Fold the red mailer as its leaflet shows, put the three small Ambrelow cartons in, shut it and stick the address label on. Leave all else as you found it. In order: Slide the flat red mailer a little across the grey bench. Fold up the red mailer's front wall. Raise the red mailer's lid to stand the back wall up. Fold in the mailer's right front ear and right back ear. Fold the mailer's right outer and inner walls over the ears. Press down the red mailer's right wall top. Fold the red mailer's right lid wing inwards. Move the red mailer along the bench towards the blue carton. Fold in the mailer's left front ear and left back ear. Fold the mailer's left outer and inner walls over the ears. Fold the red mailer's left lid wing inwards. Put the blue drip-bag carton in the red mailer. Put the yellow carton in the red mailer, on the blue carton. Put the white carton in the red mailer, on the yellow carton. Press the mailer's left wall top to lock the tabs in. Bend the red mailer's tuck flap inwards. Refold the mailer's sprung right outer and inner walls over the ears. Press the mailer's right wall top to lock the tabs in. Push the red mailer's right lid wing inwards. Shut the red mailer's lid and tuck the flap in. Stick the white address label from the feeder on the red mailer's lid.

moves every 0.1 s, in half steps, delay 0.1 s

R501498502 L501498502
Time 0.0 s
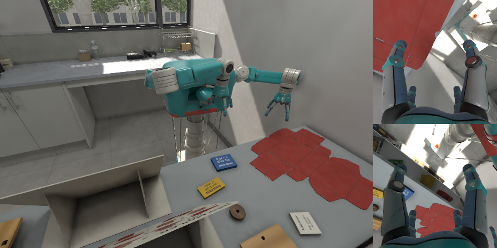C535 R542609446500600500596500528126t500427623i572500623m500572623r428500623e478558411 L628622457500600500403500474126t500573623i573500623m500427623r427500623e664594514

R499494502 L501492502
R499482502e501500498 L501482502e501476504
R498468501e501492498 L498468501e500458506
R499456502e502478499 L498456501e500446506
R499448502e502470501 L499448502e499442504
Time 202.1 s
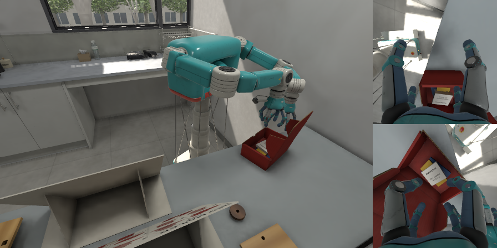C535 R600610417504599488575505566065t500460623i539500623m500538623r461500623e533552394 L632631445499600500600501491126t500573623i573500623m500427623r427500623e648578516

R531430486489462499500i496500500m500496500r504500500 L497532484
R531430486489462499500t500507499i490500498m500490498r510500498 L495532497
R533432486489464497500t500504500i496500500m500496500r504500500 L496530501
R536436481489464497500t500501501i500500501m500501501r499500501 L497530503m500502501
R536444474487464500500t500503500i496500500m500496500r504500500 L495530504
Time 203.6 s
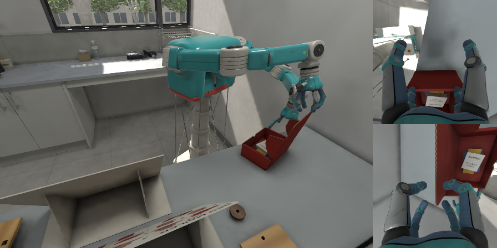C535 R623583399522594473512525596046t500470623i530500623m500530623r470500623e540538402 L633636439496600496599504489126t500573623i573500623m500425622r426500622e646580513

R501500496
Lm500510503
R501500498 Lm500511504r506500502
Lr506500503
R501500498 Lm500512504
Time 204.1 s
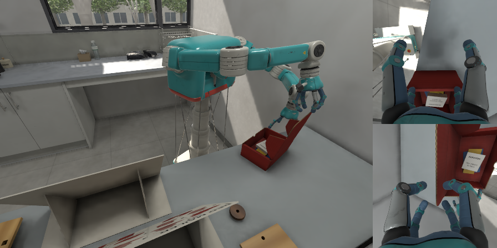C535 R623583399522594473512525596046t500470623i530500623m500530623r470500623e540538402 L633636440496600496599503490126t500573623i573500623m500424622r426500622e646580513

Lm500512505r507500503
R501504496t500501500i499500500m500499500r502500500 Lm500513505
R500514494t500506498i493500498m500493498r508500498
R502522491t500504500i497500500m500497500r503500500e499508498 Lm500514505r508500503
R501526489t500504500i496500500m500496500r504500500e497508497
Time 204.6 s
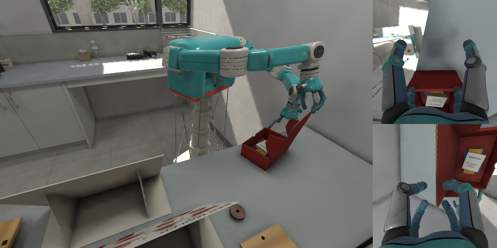C535 R623585398522594473512525596043t500472623i528500623m500529623r472500623e540538402 L633636440496600496599504490126t500573623i573500623m500425622r426500623e646580513

R501522489500502500500t500503501i497500501m500498501r503500501 Lm500515505
R500518494t500504501i496500501m500497501r504500501 Lm500516505r509500503
R501514498t500505500i496500500m500496500r505500500
R499512498t500505500i495500500m500495500r506500500 Lm500517506
R499508498t500506500i495500500m500495500r506500500 Lr510500503
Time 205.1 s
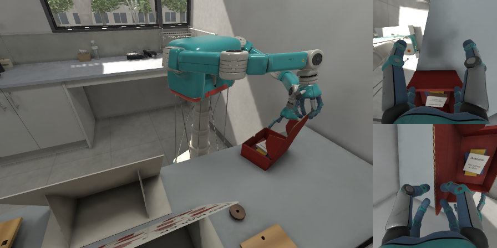C535 R623590397522594473513525596032t500478624i523500623m500524623r478500624e540541401 L633636440496600496599504490126t500573623i573500623m500425622r426500623e646580513

R499506498t500505500i495500500m500495500r505500500 Lm500518506
R499504498t500504500i495500500m500495500r505500500
Rt500503500i495500500m500495500 Lm500519506r511500504
Rt500502499i497500499m500497499r504500499
Rt500507497i492500496m500492496r509500496 Lm500520506
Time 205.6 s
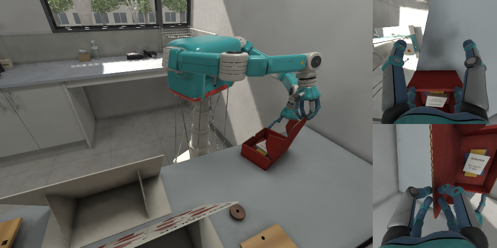C535 R623592397522594473513525596018t500485623i516500623m500517623r485500624e540542401 L633636439496600497599504490126t500573623i573500623m500425622r426500622e646580513

Rt500502500i497500500m500497500r502500500 Lr512500504
Rt500504499i494500498m500494498r506500498 Lm500521506
Rt500508496i488500494m500488494r512500493 Lr512500505
R500500500t500512493i483500490m500483490r517500489 Lm500522506r513500505
R492500509499500498500i483500490
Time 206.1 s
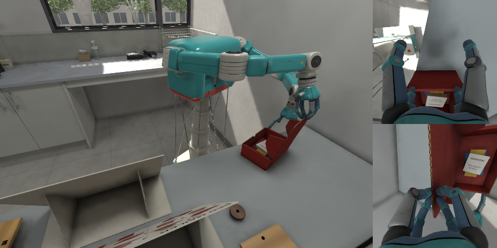C535 R623592397522594473513524596011t500489623i512500622m500513622r489500622e540542401 L633636440496600497599504490126t500573623i573500623m500425622r426500622e646580513

R485498519497500497500t500510494 Lm500523507
R476502530489500493500r515500491 Lr514500505
R470508538483500486500 Lm500524507
R471516536477500480500m500486492
R478524530472500477500 Lr515500505
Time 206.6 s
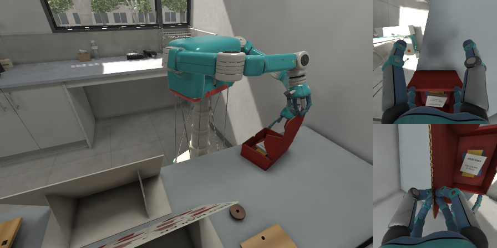C535 R618592403527591467514530594006t500491621i510500621m500510621r491500621e536541397 L633636440496600496599504490126t500573623i573500623m500425622r426500623e646580513

R484530522470500476500 Lm500525506
R487538519470500476500i487500492m500488493
R489544514470502478500 Lr514500504
R493548511470502478500 Lr514500504
R494548508470500478500
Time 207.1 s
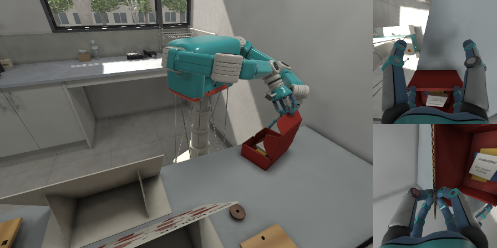C535 R613596409544573447522548585004t500491621i508500620m500509620r492500620e534542395 L633636440496600497599504490126t500573623i573500623m500427623r427500623e646580513

R496548507472500477500t500506497i491500495m500492495r510500495 Lm500524506
R498544507477500480500t500502499i496500498m500497498r504500498 Lr514500504
R499538504481498487500t500499500i500500499m500499499r501500500
R499532504490498495500t500497500i501500499m500500499r499500500
R499526504t500499500i499500499m500498499r501500500 Lm500525506
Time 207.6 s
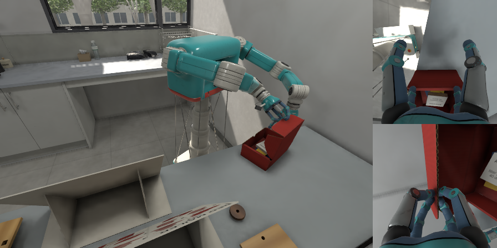C535 R611606411557545431535563569006t500492621i510500622m500511622r490500620e538551399 L633636440496600497599504490126t500573623i573500623m500427623r427500623e646580513

R499522504501500502500t500499500i499500498m500499498r500500499
R501522504t500496501i502500499m500502499r498500500
R501522504t500488501i508500499m500508499r491500501 Lr514500504
R501520502503500503500t500489502i506500500m500507500r492500502e503502503
R500514500506500505500t500487502i512500501m500513501r485500503e503500503
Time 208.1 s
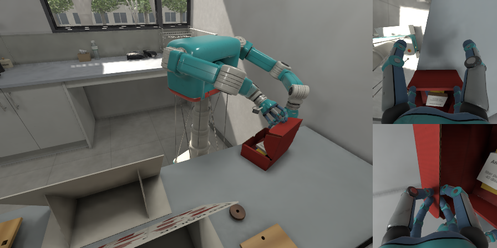C535 R610610412557543430536564568017t500486621i515500622m500516622r486500620e539555400 L633636440496600497599504489126t500573623i573500623m500427623r427500623e646580513

R502510499506500505500t500494501i508500501m500508501r487500502
R503510497504500505500t500494501i508500501m500507501r485500501
R503508495504500505500t500496500i505500500m500504500r488500500
R501508496506500505500t500494500i506500501m500505501r496500500
R501510496506500505500t500494500i505500501m500505501 Lm500526506
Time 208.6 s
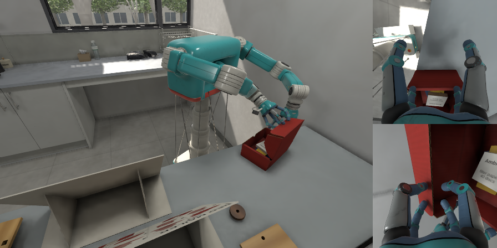C535 R610612413556547432534562570042t500472623i527500623m500527623r466500623e540554400 L633636439496600496599504489126t500573623i573500623m500427623r427500623e646580513

R501510496506502505500t500492500i506500500m500506500r501500500
R500510494506502505500t500492500i506500500m500506500r499500500
R501508496506500506500t500492500i506500500m500506500r497500500
R501506498507500508500t500496500i506500500m500506500r496500500
R502504499509500508500i505500500m500505500r495500500 Lr514500505
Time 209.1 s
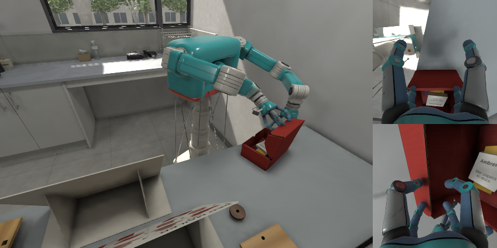C535 R610614413555551434532560573061t500461623i535500623m500535623r463500623e539555399 L633636439496600497599504489126t500573623i573500623m500427623r427500623e646580513

R501504498509500508500t500498500i506500500m500506500r494500500
R499502498507500508500t500497500i505500500m500505500r494500500
R499502498507500508500t500496500i505500500m500505500r494500500
R501502498509500508500t500494500i505500500m500505500r494500500
R501502496509500508500t500494500i505500500m500505500r494500500 Lr514500504
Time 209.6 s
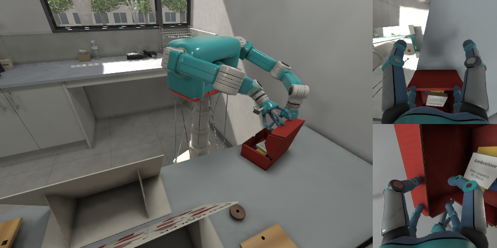C535 R610614414552558437529557577072t500457623i542500623m500542623r454500623e538554398 L633636439496600496599504489126t500573623i573500623m500427623r427500623e646580513

R501498496511500509500t500493500i506500500m500506500 Lm500527505
R501494498514500511500t500493500i505500500r497500500
R501488496517500514500t500492500i506500500m500506500r496500500
R499482496520500517500t500493500r496500500 Lm500527506
R501478498522500518500t500493500i505500500m500505500r495500500
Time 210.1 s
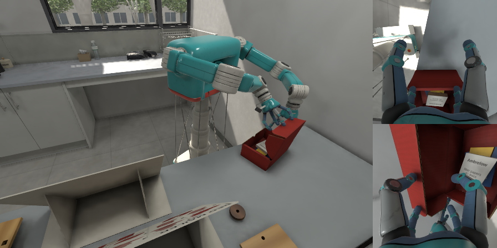C535 R609613414546569444524551583090t500447623i550500623m500550623r447500623e536551397 L633636440496600496599504490126t500573623i573500623m500427623r427500623e646580513

R505474494522500518500t500495500i504500500m500504500r496500500
R511470486525500522500t500494500i505500500m500505500r494500500 Lr514500504
R515466479528500525500m500504500
R519472473530500524500i504500500m500504500r495500500
R524480470532498524500t500502500r498500500 Lm500528507
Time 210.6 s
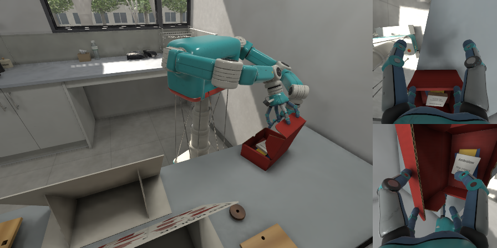C535 R610606412531587461516536592106t500437623i556500623m500556623r439500623e534546395 L633636439496600496599504490126t500573623i573500623m500427623r427500623e646580513

R528494469528498523500t500504500r502500500
R524504470522500518500
R515506481514500511500
hold
hold
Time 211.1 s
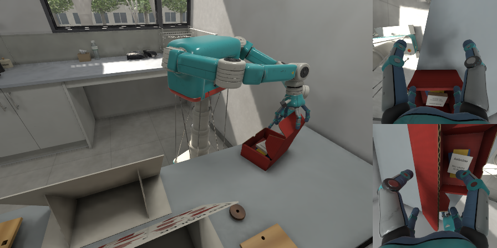C535 R616604406515597481511517598105t500440623i559500624m500559623r440500623e538547398 L633636439496600496599504489126t500573623i573500623m500427623r427500623e646580513

hold
R504518493503500503500t500498501i503500500m500503500r498500501
R506536492508500506500t500496501i505500500m500505500r496500501
R497540503511500509500t500495500i505500500m500505500r496500500 Lr513500504
R486532517514500511500i504500500m500504500e503514503 Lm500528506
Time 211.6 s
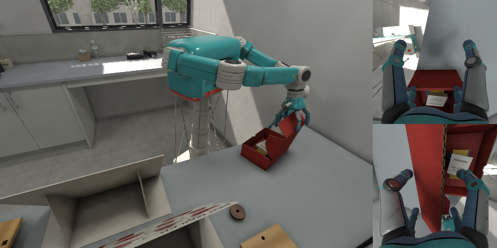C535 R616608405513598484511515598109t500438624i561500624m500561624r438500623e539550399 L633636439496600496599504489126t500573623i573500623m500427623r427500623e646580513

R473516529511500509500t500496500i505500500m500505500r496500500
R466504540511500507500t500497500m500503500r497500500
R461500545511500509500t500495500i504500500m500504500r495500500 Lm500529506
R462504547514500511500r497500500
R462510547514500512500t500497500
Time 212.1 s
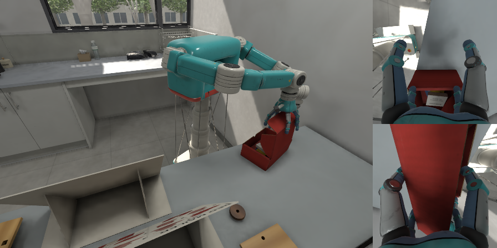C535 R609612414505600494510505599123t500431623i568500624m500568623r432500623e537552398 L633636439496600496599504489126t500573623i573500623m500427623r428500623e646580513

R463516545517500514500t500502500i497500500m500497500
R469520536517500514500t500512502i488500503m500488503r513500503
R475526535514498512500t500523504i474500504m500473504r532500505 Lr503500501
R480530531511498509500t500521504i481500503m500480503r529500506 Lr492500498
R486534529t500512503i496500501m500496501r519500506 Lr490500497
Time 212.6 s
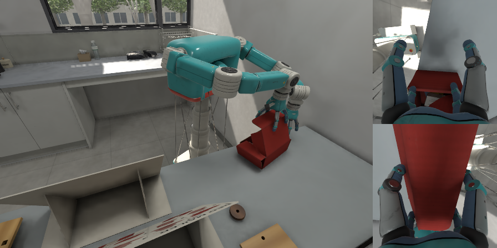C535 R601614422497600504512496599121t500428622i563500625m500563625r425500621e535555396 L632636440494600498599506489126t500573623i573500623m500427623r438500627e645580512

R490538524506492506500t500511503i502500501m500506500r518500506 Lr492500497
R494536521504490507500i502500500r518500506
R496536520504492507500t500511503i502500500m500506499r516500506
R496536520504492507500 Lm500530506
R495534518504490507500
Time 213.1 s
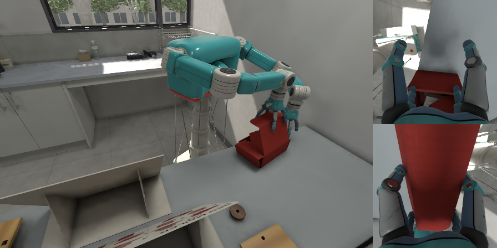C535 R600615423501600501514499599113t500428622i558500626m500555627r425500620e534555395 L632636440494600499599506488126t500573623i573500623m500427623r428500623e645580512

R496532516504492505500e509508508
R496534516498492501500e504510505
R499536517490492495500e504514505 Lm500530506
R498538515484492490500e503512503
R498538515479492487500t500512503i498500500m500499500r519500506 Lm500529506
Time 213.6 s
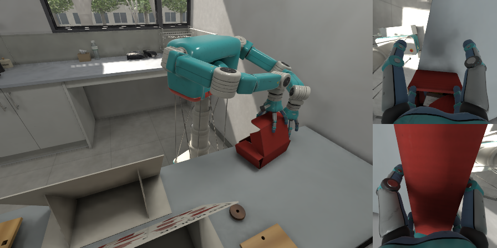C535 R601618422508599492514507599116t500428622i559500626m500558626r423500620e534554395 L632636439494600499599506489126t500573623i573500623m500428623r428500623e645579512

R500536513479494487500t500513503i497500500m500497500r521500506
R501534510482494489500t500513504i495500501m500495501r522500507
R502534508483494493500t500513503i494500501m500494501r522500506
R502534506486494494500t500512503i494500501m500494501r522500506
R502534506489494497500t500512502i493500500m500494500r523500506
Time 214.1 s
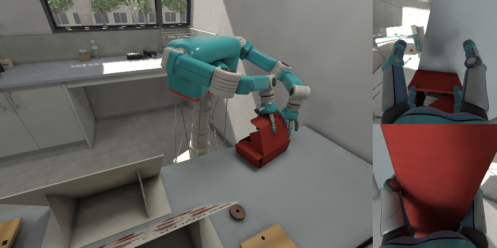C535 R603621421524593472516525596106t500435624i555500627m500554627r428500621e534554394 L632636439494600499599506489126t500573623i573500623m500428623r428500623e645580512

R500536506489494499500t500511502i493500500m500494500r523500506
R495540512484494496500t500511502i493500500m500494500r524500505
R491548517479496492500t500511502i494500500m500494500r525500505
R486556523476496490500t500511502i494500500m500494500r526500505 Lm500528507
R502500499501500502500t500512502i493500500m500494500r527500505 L502500499500500500500
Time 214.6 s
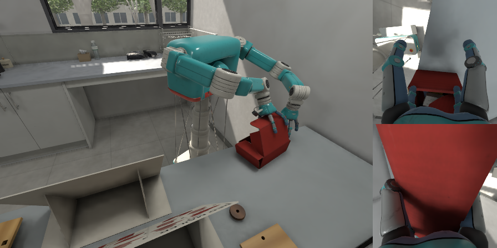C535 R604623419535584459520536591091t500441624i546500627m500545627r433500622e534555395 L632636439494600499599506489126t500573623i573500623m500428623r428500623e645580512

R504498499511500507500t500513502i493500500m500494500r528500505
R506504494501500502500t500511501i492500500m500493500r523500503 Lm500509502
R498512501t500510501i489500500m500491500r516500502 Lm500483496
Rt500511501i491500500m501491500r518500502 Lm500477494
R499508498t500512500i492500499m501493499r520500501 Lm500481494
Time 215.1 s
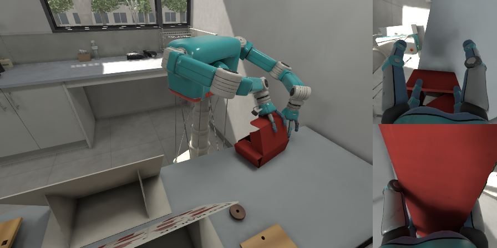C535 R604621419536584459522536591078t500447625i540500627m500538627r445500625e534555395 L632637439493600499599507489109t500573623i573500623m500450630r428500623e645580512

R499506498t500513500i493500499m502495499r523500501
R499504498t500513500i492500499m502496499r524500500 L500498500m500493497
R498502501t500513500m502496499r524500500 Lm500494497
R498502501m502497500 Lm500493497
R498500501i496499500m502497500r521499501
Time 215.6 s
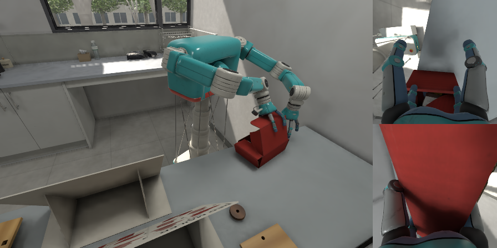C535 R604621419536583458522536591069t500449625i533500626m500531626r449500625e534555395 L633637439494600499599506489126t500573623i573500623m500431624r428500623e645580512

R498498501i497499500m503498500r520499500 Lm500493497
Rt500508501i498499500m502499500r512499501 L498494501
Rt500501500i499500500m501500500r502500500 L498484501m500496499
Rt500500499r499500500 L494478500501504496500m500499500
Rt500501500i499500500r501500500 L484484496502512491500m500503501
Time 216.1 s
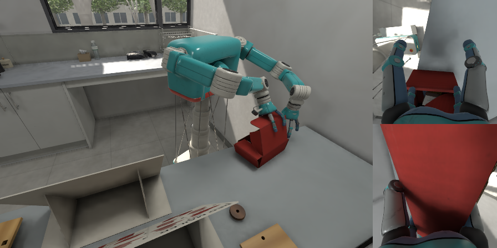C535 R604621419536584459522535591070t500448625i532500626m500531626r448500625e534554395 L633635439494600499599506489126t500573623i573500623m500424622r428500623e645579512

Ri499500500 L481500493502514491500
R500498500 L486516496500508494500
R502498499501498504500t500504500m500499500r506500501 L494526500m500501501
R505494494506500506500 L499524502
R507490489512500511500t500505500i498500500r507500501 L499528502502500499500
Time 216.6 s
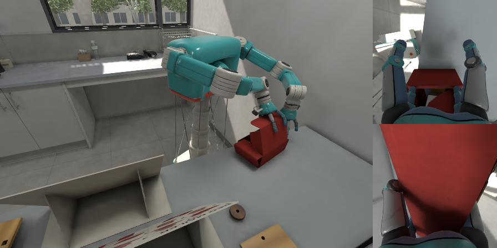C535 R604621419536584459521536591072t500446625i533500626m500532626r445500624e534554395 L630635438500600499598500481126t500573623i573500623m500426622r427500623e644579509

R510486484519498515500r508500501
R513484481522498518500t500505501i497500500m500498500r509500501 Lm500503501
R515484479524500518500t500506501r509500501 Lm500504502
R515484479524500518500r510500501 Lr501500501
R515486479524500518500r510500501 Lm500505502
